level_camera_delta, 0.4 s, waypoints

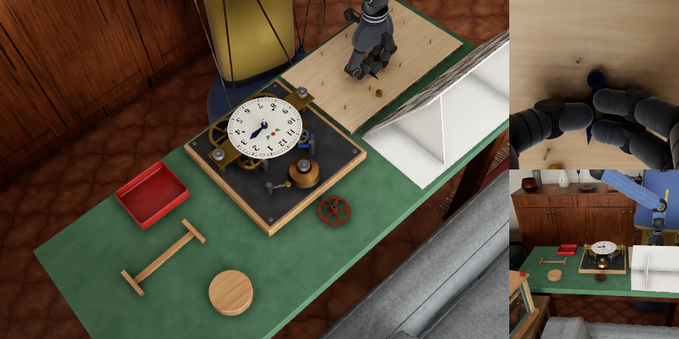R 185 1096 976, 0 100 0, 77 0 64, 0, tips 0 -13 158, 15 9 159, -15 9 160. Camera 1929, -8 84 53, 100 10 0

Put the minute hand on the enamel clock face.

R500489500500500500501t500502499i500499499m500498499
